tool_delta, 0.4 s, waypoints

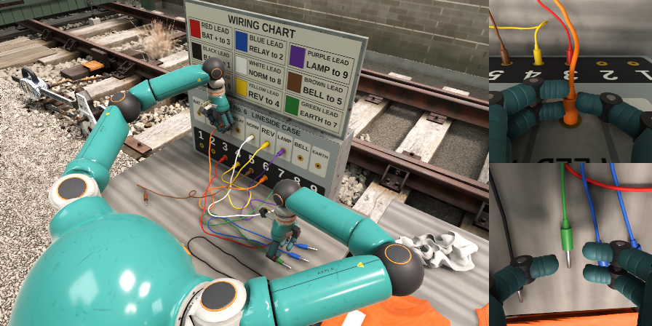R 116 807 616, 2 100 1, 63 -2 77, 21, tips 0 -19 130, 12 18 131, -12 19 130. L -81 658 1041, 5 100 7, -75 -1 66, 4, tips 0 12 128, 12 -8 130, -12 -11 131. Base. Camera 1705, 1 62 79, 100 -1 0

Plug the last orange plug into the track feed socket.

R512496541493500498499t500500500i500501500m500500501 L503501494500500500516t500508502i500489501m500492499 B500500500
